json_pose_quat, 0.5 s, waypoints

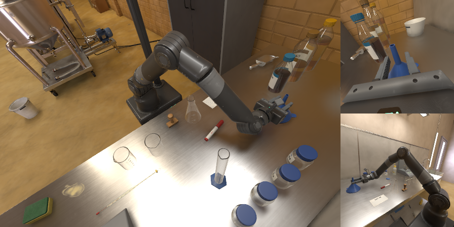R 633 428 83, 1 99 -14, 100 -1 0, 42. Camera 796 -159 652, -60 23 -76, 55 82 -18
{"arm": {"position": [0.633, 0.428, 0.083], "rotation": [0.461, -0.538, -0.530, -0.467], "gripper": 0.042}}

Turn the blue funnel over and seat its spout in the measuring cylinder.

{"arm": {"gripper": 0.013}}
